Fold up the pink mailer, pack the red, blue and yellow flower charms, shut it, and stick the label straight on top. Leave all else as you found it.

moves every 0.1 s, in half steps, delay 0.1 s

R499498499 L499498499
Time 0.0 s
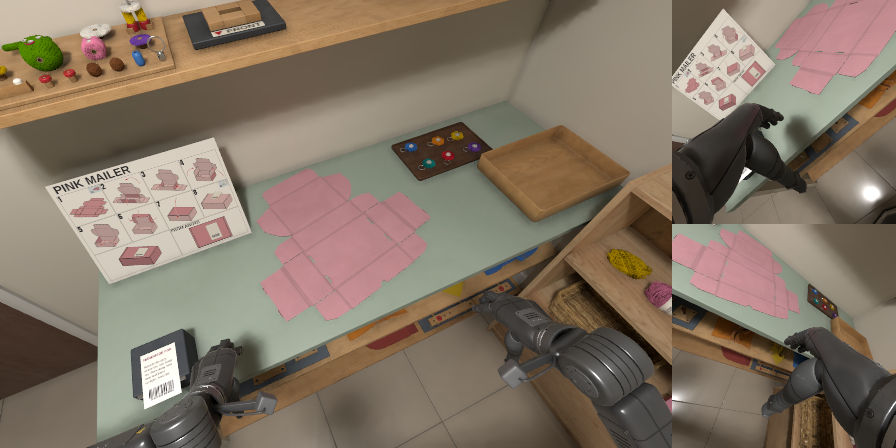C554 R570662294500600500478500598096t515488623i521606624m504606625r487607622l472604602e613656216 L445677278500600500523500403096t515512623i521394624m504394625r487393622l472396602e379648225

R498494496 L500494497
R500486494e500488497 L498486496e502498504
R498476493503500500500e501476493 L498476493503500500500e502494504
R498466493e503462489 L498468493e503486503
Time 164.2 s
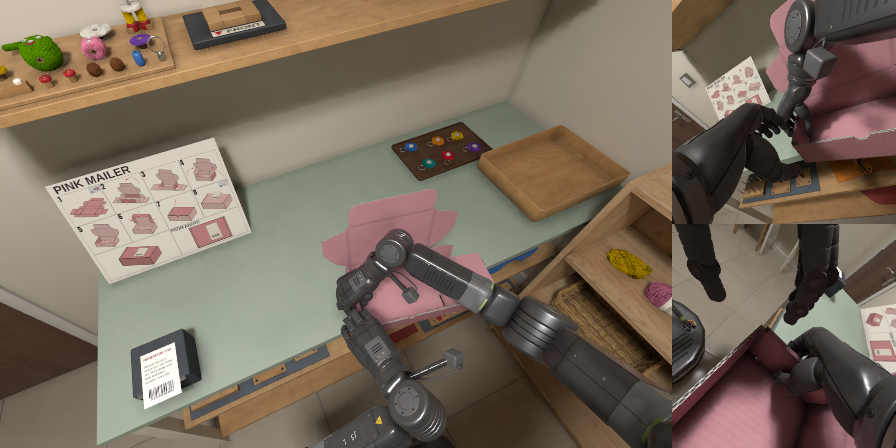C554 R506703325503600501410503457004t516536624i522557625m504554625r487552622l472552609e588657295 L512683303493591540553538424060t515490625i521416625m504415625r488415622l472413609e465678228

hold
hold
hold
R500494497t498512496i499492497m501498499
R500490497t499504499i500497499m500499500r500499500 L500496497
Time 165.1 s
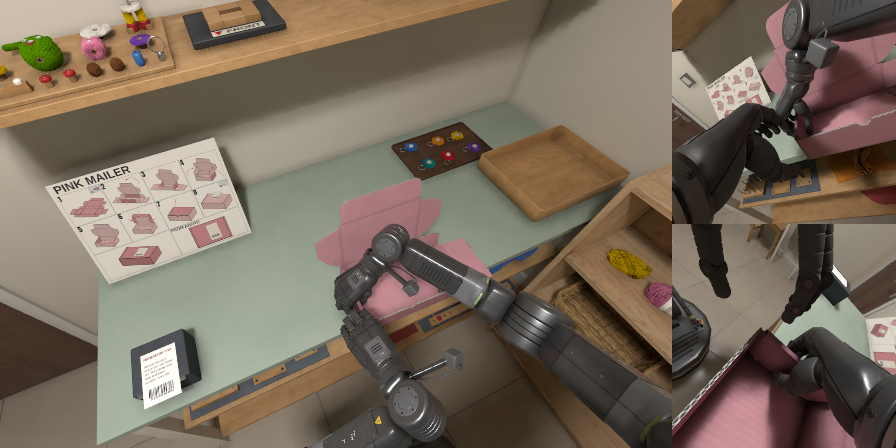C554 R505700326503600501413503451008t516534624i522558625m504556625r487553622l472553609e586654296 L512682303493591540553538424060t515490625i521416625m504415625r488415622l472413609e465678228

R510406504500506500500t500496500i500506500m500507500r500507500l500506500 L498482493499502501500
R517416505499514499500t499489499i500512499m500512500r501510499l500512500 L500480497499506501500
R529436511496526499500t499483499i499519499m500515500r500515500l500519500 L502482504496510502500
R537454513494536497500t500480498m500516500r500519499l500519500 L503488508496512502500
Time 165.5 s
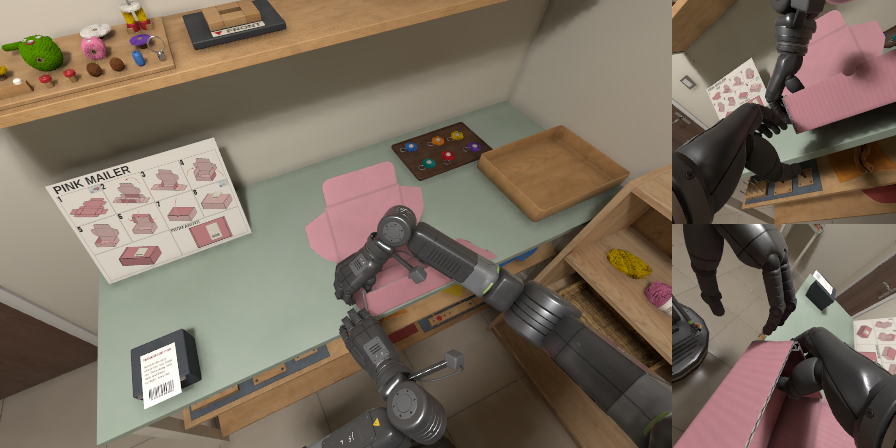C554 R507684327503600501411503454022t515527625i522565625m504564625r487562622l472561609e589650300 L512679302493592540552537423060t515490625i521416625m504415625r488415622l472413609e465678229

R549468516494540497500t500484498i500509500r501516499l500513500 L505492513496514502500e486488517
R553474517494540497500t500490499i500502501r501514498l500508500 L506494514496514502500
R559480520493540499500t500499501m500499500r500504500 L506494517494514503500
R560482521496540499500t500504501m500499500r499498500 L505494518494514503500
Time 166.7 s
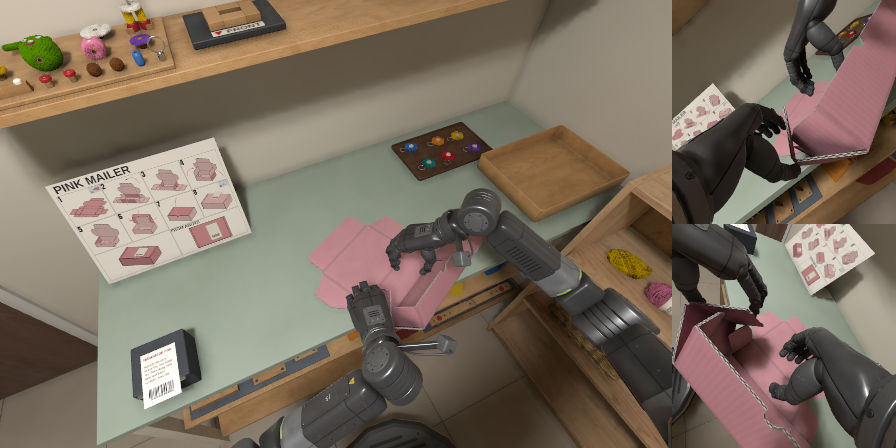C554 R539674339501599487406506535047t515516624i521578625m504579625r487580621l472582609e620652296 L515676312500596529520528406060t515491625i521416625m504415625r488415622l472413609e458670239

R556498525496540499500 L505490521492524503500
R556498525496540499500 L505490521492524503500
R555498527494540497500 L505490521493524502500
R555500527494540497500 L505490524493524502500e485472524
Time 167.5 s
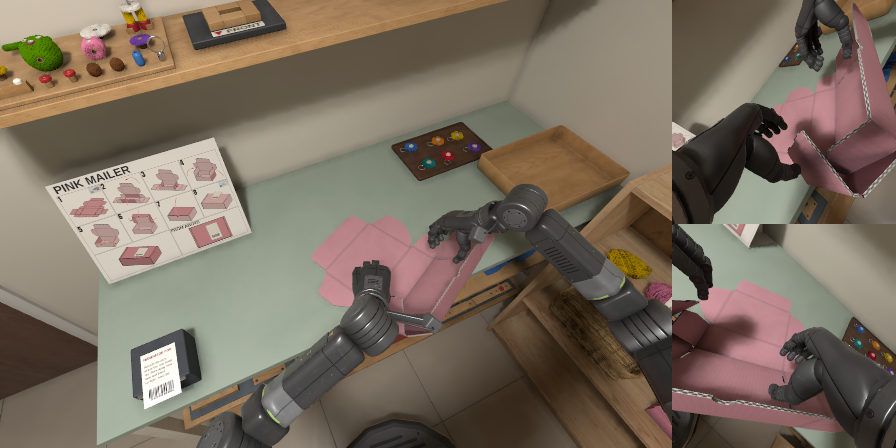C554 R562674350493598480440512579050t515515625i521579626m504579625r487580621l472582609e633651290 L518673322503599516485516402060t515491625i521416625m504415625r488415622l472413609e453660248

R544506544494534497500 L508510535487532505500
R540512560496532499500 L510522542487536505500
R529518566497530497500 L510534539487538505500
R516526565497528497500 L508544532489536503500
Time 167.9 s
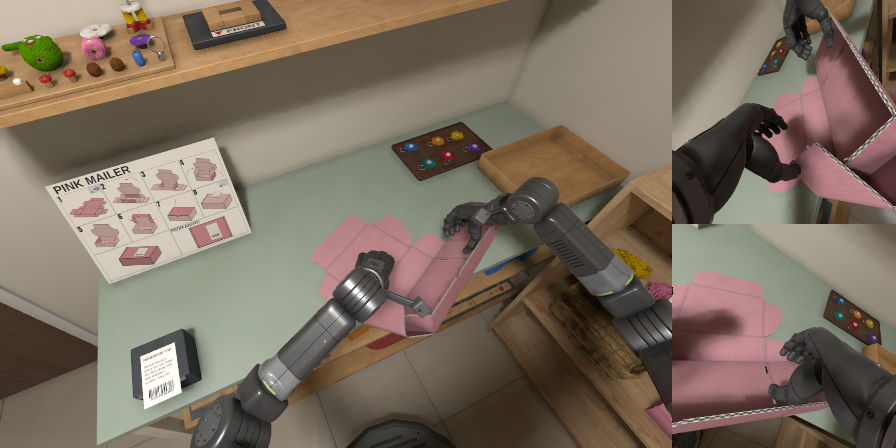C554 R571676359489597479461515591050t515515625i521579626m504579625r487580621l472582609e634649290 L520676329502600507463507407060t515491625i521416625m504415625r488415622l472413609e453655254

R500540555499520499500 L505554518492526503500
R488556544499512499500 L502562504496514502500
R483568533 L500568497
R482570527 L498572496t500500499
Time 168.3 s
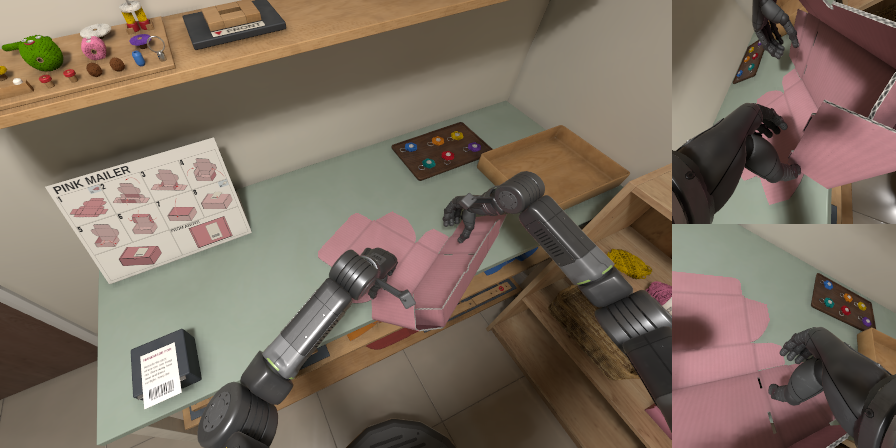C554 R573684371487597478475518595050t515515625i521579626m504579625r487580621l472582609e627650294 L521686334500600500446500416060t515491625i521416625m504415625r488415622l472413609e456654257

R485554513503500500500 L498568496
R484530499 L499560499
R480514481 L499548499
R475504471 L500538497t500500501
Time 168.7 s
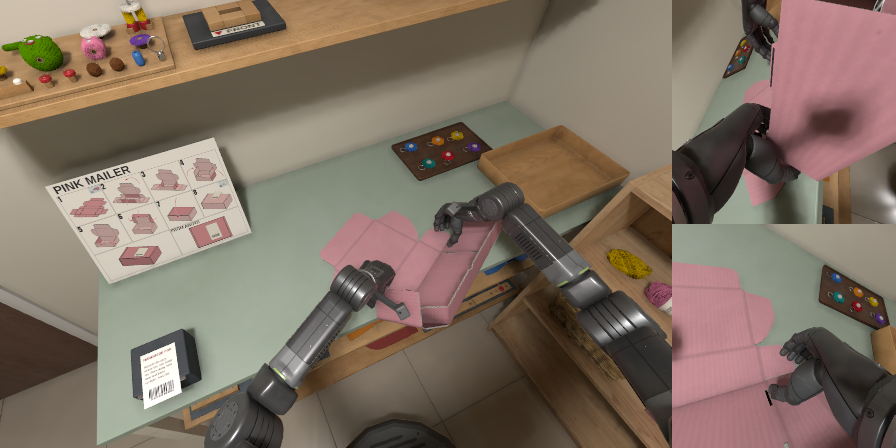C554 R570695375487597478475518595050t515515625i521579626m504579625r487580621l472582609e621652294 L521701334500600500446500416060t515491624i521416625m504415625r488415622l472413609e458659253

R481502476 L500522497
hold
R499500499
L498510496i500499500
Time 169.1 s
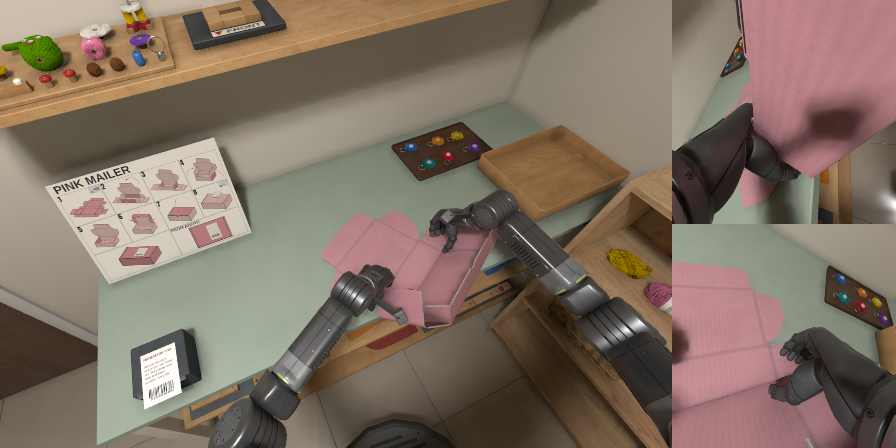C554 R566696371487597479475517595050t515515625i521579626m504579625r487580621l472582609e621654293 L521705334501600501446501416060t515491625i521417625m504416625r488415622l472413609e459660252

Lt500499500i500498500
R494478500500492497500t500505500i500495500m500495500r500495500l500495500
R486444500500480494500
R482418499501468493500t500505500i500495500m500495500r500495500l500496500 Lm500498501
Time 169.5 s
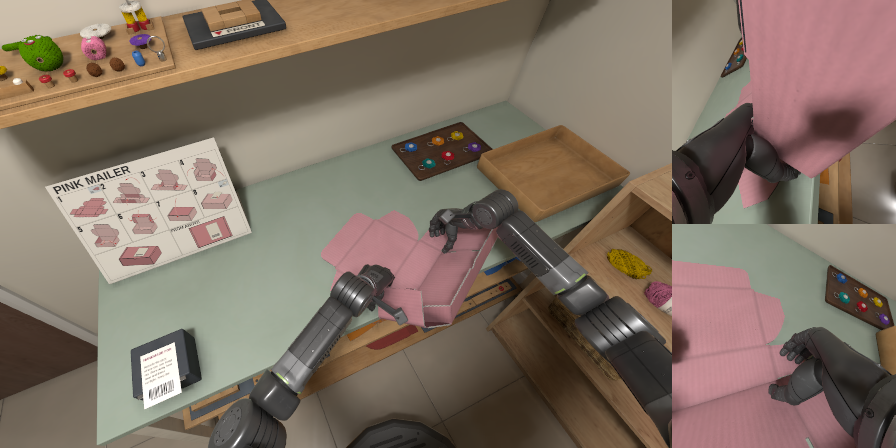C554 R566696371488597479474518595048t515516625i521578626m504578625r487579621l472581609e621654293 L521705334501600501446502416059t515491625i521417625m504416625r488415622l472413609e459660252

R483414492500464492500t500501500i500499500m500499500r500495500l500496500 Li500497500
R490416485501464490500t500505499i500497499m500499500
R494414475501464490500t500502500i500497500m500498500r500499500l500499500 Lt500500499
R502414463500464492500t500504499m500499500r500499500l500499500
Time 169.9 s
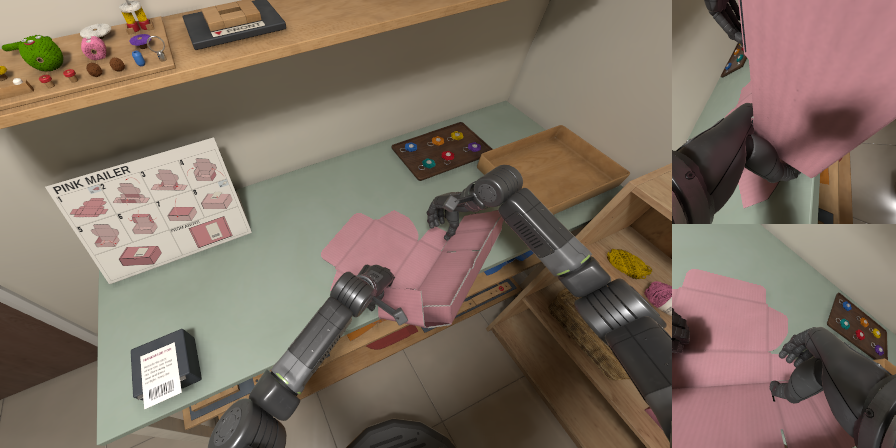C554 R563679370499597477454519587039t515520624i521574625m504574625r487572621l472575609e620646299 L521705334501600501446502416059t515491625i521417625m504416625r488415622l472413609e459660252

R507418455498464490500t500509498i500495499m500497499
R513428449498464490500t500502500i500499500m500499500 Lm500497502
R514440447500464492500t500497501i500501500 Li500497501
R520454439500464492500
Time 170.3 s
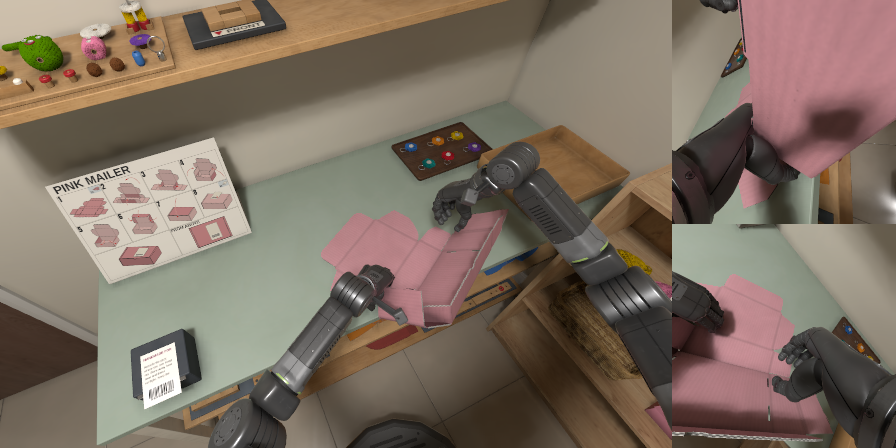C554 R565662361513597479433524570029t515527624i521570625m504572625r488571621l472574609e624639301 L521705334501600501446502416060t515491624i521415625m504417625r488415622l472413609e459660252

R529464428500464492500
R535476428498466490500 Lt501500501i500499500
R536484435497468492500e546490483 Lm500496501
R531506450498474493500e542498479 Li500500499
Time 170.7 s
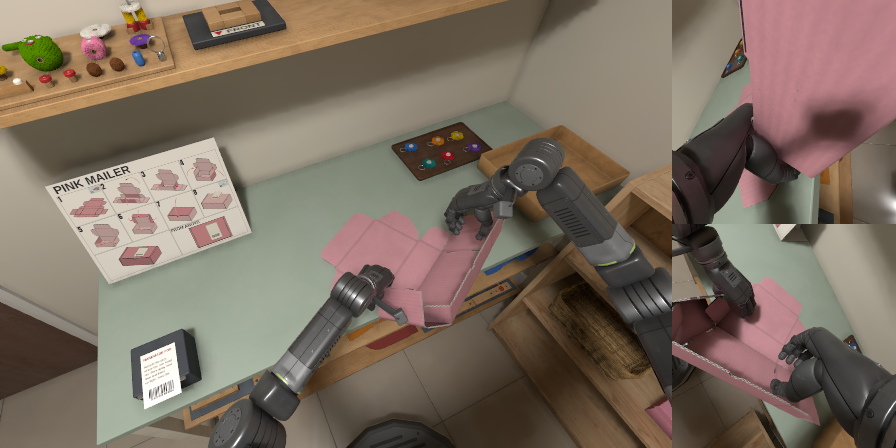C554 R571656349522596483421528554034t515522624i521571625m504572625r488571621l472574609e630638299 L521704334501600502446502416060t515491624i521414626m504417625r488415622l472413609e459661252

R523536470 Lt500499500
R512546487 Lt500496500i500499500m500500501r500505500l500504500
R504528496 Lt500492499i500501500m500502500
Lt500493500l500503500
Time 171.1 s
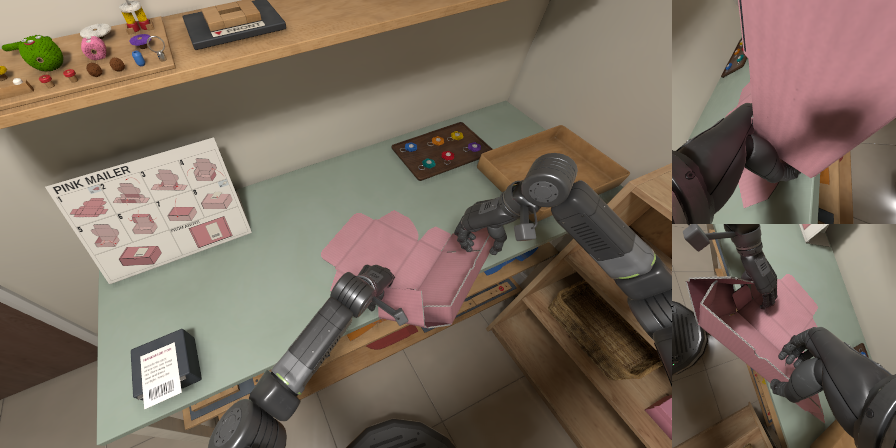C554 R576661342527595486416531545034t515522624i521571625m504572625r488571621l472574609e637640295 L521705334501600502446502416060t515490625i521414625m504416625r488416622l472414609e459661252

Li500503500m500504500r500503500l500503500
Li500503500r500503500l500503500
Lt500501500
Li500502500
